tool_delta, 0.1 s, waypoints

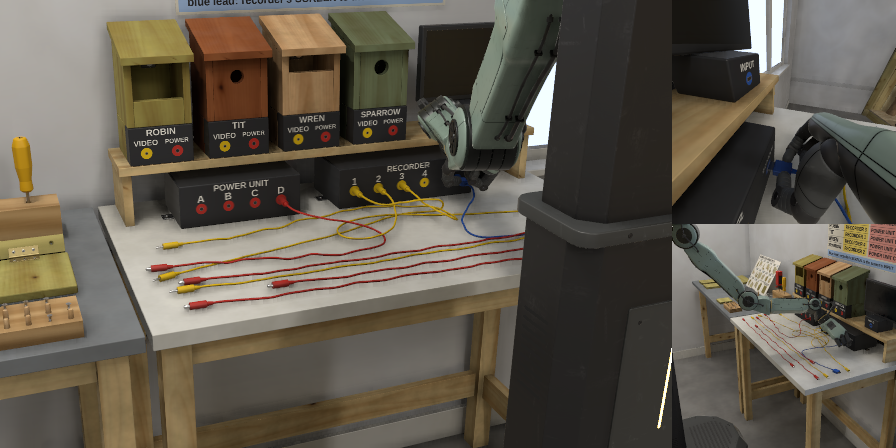R 287 599 1790, -14 86 49, 96 0 29, 6, tips 21 38 128, 24 73 131, 8 54 76, -14 51 68. Base. Camera 630, 1 36 93, 100 -1 0

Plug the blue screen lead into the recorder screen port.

R496500498501499499494t505520491i504481489m500500500r500500500 B500500500
